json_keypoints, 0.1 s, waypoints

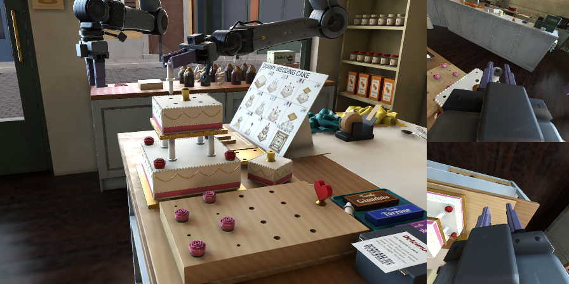R 250 -290 1007, 0 0 -100, -53 -85 0, 37. L 345 -5 1088, 89 -43 -17, -44 -90 0, 23. Base. Camera 1190 357 1182, -91 -27 -32, -29 96 0
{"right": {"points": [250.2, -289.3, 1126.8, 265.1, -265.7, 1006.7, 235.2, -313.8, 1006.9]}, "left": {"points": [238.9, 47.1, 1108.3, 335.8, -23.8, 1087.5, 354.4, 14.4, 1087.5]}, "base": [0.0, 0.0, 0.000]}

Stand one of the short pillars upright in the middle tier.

{"right": {"points": [250.6, -289.3, 1127.1, 265.5, -265.8, 1007.0, 235.6, -313.8, 1007.2]}, "left": {"points": [238.8, 46.7, 1104.3, 340.7, -14.1, 1083.3, 349.7, 4.7, 1083.2]}, "base": [-0.2, 0.2, 0.000]}
